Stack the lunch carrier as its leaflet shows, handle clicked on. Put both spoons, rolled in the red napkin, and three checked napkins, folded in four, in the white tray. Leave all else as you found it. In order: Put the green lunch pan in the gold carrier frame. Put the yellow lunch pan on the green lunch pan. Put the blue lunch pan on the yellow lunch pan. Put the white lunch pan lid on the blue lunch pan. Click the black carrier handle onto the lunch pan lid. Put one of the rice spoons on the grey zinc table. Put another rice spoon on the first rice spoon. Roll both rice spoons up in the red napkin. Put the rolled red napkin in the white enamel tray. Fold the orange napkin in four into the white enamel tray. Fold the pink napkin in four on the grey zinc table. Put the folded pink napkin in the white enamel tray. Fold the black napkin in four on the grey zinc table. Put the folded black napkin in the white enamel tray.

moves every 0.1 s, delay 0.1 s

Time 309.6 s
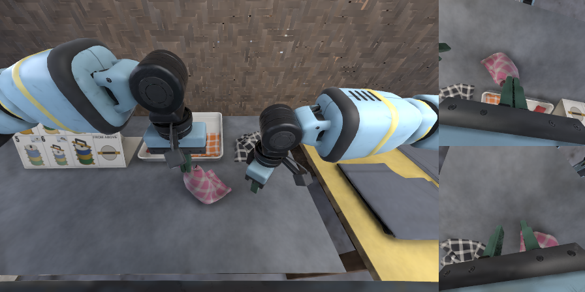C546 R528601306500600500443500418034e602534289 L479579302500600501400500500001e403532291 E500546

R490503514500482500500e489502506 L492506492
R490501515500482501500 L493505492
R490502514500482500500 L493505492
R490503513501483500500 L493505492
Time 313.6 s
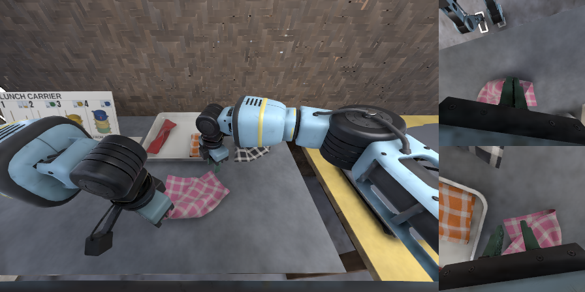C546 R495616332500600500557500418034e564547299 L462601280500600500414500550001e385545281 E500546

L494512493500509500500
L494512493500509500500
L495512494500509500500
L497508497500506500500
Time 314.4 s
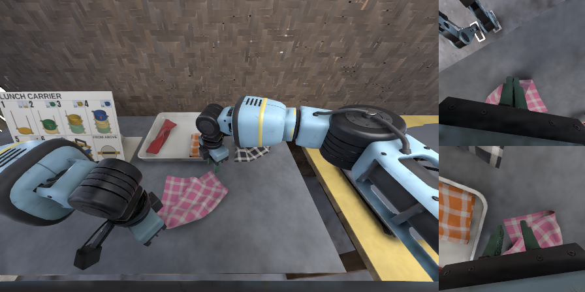C546 R495616332500600500557500418034e564547299 L459608276500600500423500564001e382549279 E500546

hold
R499500500500504500497 L500506503500500500525
R499500499500509500500e499496500 L499509507
R498500499500512500500 L497500509
R498500500500512500500 L495488510
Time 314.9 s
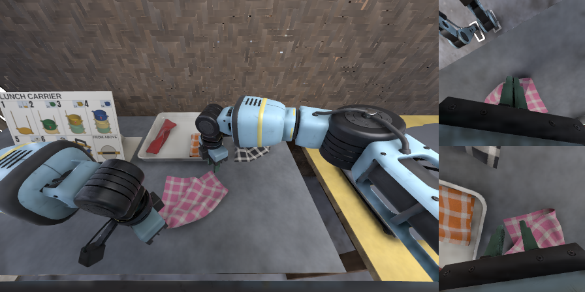C546 R495616332500600500550500413031e564546299 L459610278500600500423500564001e381550278 E500546

R498501499500511500500 L494488518500501500500
R499500499500511500500 L494494526500503500500
R499500500500511500500 L494498530500504500500e499494499
R499500500500512500497 L494499531500504500500
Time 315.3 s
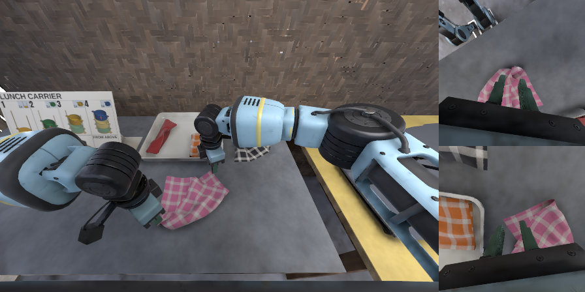C546 R494616332500600500534500406031e563547299 L456606287500600500425500566026e380547277 E500546

R498500500500512500500 L494498530500503500500
R498500499500511500500 L494498530501503500500
R498500499500511500500 L494498531501504500500
R498500499500511500500 L495500530500504500500
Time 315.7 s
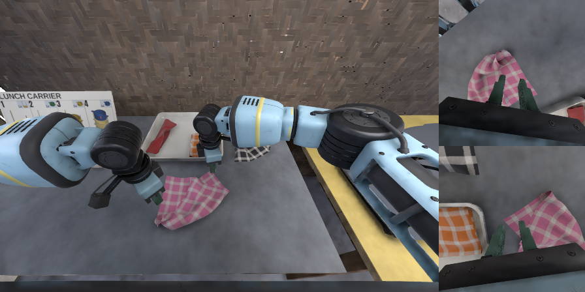C546 R493616331500600500518500402028e563547299 L454605300500600500429500570026e380546277 E500546

R498500500500511500500 L496507530500503500500
R498500500500511500500e497497500 L497514530500502500500
R498500499500512500500 L497517530501502500500
R498500499500512500497 L498517530501503500500e510504508
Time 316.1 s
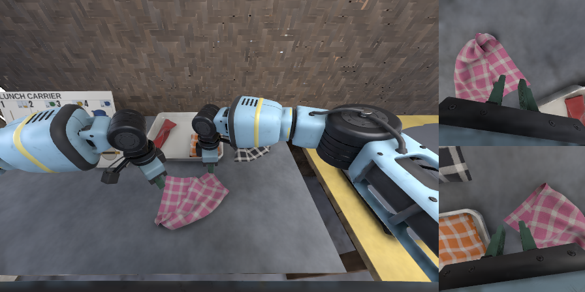C546 R493616331500600500501500400028e562546299 L452609313500600499432501573026e383549280 E500546

R499501499500511500500 L498518530500503500500
R499500500500510500500 L499515528501503500500
R499500500500507500500 L499510517
hold
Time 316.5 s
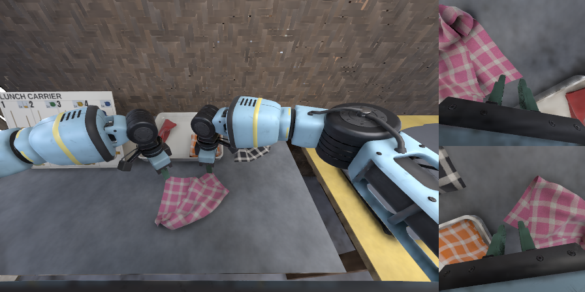C546 R492617331500600500485500401025e561546299 L452616325500600500435500576026e387551283 E500546

hold
hold
R500513499 L500513499
R500525499 L501525498
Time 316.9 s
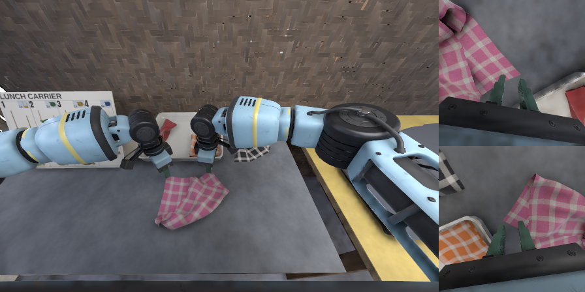C546 R492617331500600500484500401025e561547299 L451617325500600500435500576026e387552283 E500546

R500524499 L500524498
R500513500 L500513500
R500508500 L500508500
R500508500 L500508499
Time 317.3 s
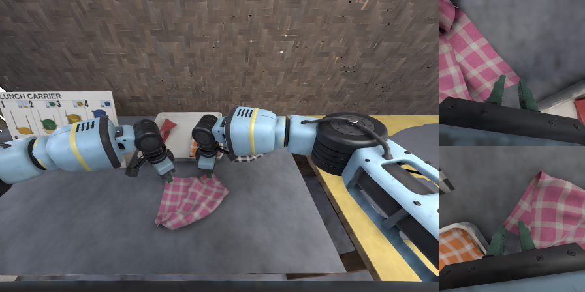C546 R492625331500600500484500401025e560552299 L452625325500600500435500576026e388556283 E500546

R500508500 L500508500
R500507500 L500507500
R500504500 L500504500
R500502500 L500502500
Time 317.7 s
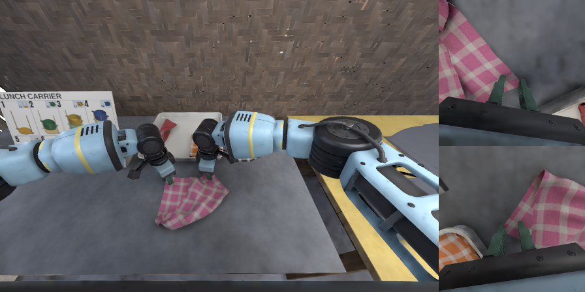C546 R492628331500600500484500401025e560554299 L452628325500600500435500576026e388557283 E500546

Re499497500
hold
hold
hold
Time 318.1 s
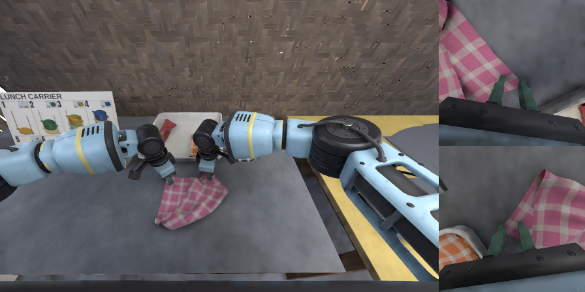C546 R492628331500600500484500401025e560553299 L452628325500600500435500576026e388557283 E500546

L500502500
hold
hold
R500501500500500500494 L500502500499500500492
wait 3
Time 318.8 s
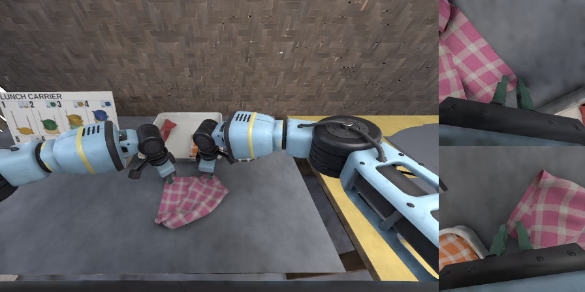C546 R492628331500600500484500401019e560553299 L452628325500600500435500576018e389557283 E500546

R500501500500500500495 L500502500500500500496
hold
hold
hold
R500501501500500500495 L500502500500500500495
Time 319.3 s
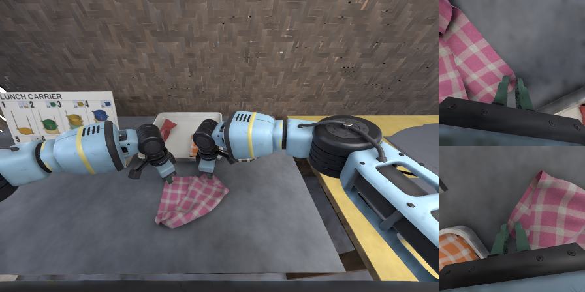C546 R492628331500600500484500401014e560553299 L452628325500600500435500576014e389557283 E500546

hold
R500501500
hold
R500501500500500500497 L500502500500500500497
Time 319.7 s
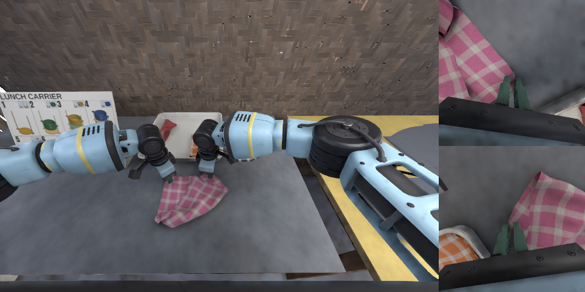C546 R492628331500600500484500401008e560553299 L452628325500600500435500576009e389557283 E500546

hold
R500501500500500500505 L500502500500500500504
hold
R500501500499500500495 L500502500500500500495
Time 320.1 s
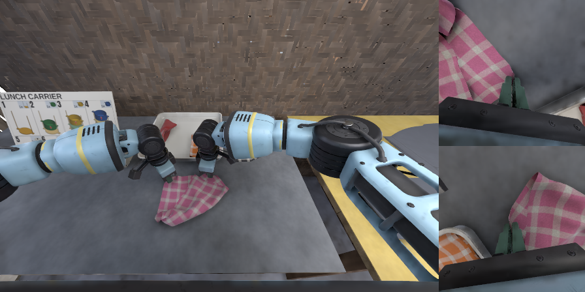C546 R492628331500600501484501401004e560553299 L452628325500600500435500576004e389557283 E500546

hold
hold
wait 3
R501498500 L500499499
R501495499 L500496499
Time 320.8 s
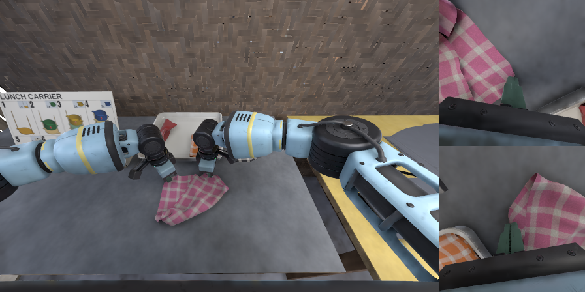C546 R492628331500600500484500401001e560553299 L452628325500600500435500576000e389557283 E500546

R501493499 L500493499
R501492499 L500492499
R501493500 L500492500
R501493500 L500493500e501493502
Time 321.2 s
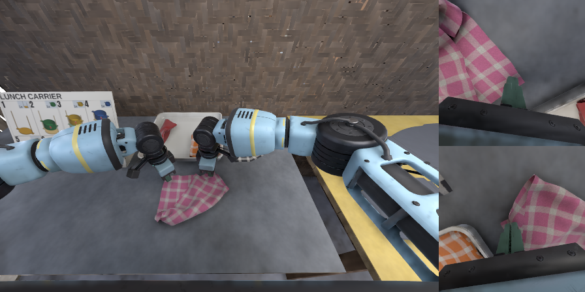C546 R492625331500600500484500401001e561551299 L452625324500600500435500576000e388556283 E500546

R501493499 L501493499
R501493499 L501493499
L500495500
hold
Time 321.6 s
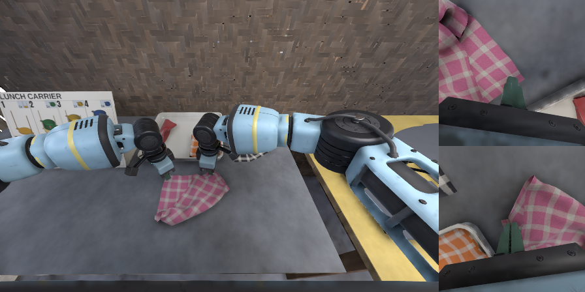C546 R493622330500600500484500401001e562550299 L452622324500600500435500576000e388554283 E500546

R500500500
hold
L500500500500499500510
L501501501500493500508
L502501502500486500507
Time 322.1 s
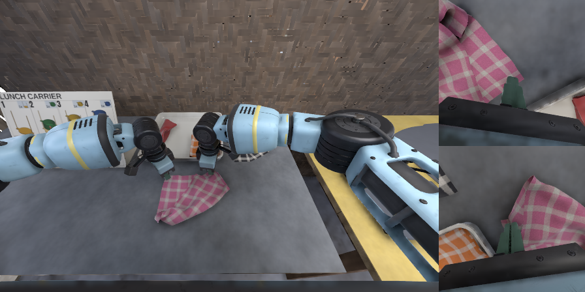C546 R493622330500600500484500401001e562550299 L452622324500600500434500575010e388554283 E500546

L502501502500483500500
L502501502500483500507
L502501502500483500500
L502500502500482500506
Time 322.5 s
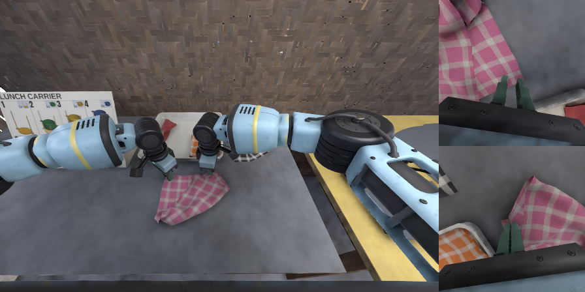C546 R493622330500600500484500401001e562550299 L453623325500600500418500557018e389555284 E500546

L502500502500482500500
L502501502500483500506
L501502502500483500500e502499502
L501501502500483500506
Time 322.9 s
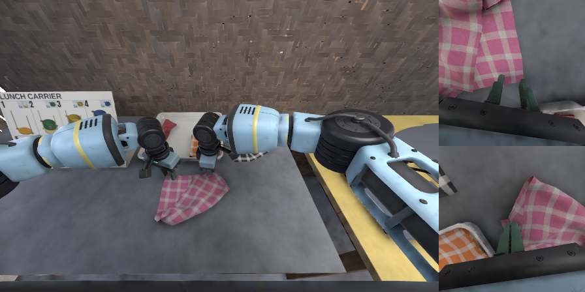C546 R493622330500600500484500401001e562550299 L454623326500600500406500533030e390555284 E500546

L502500502500483500500
L502501502500484500500
L501504501500489500500
L500507501500495500500
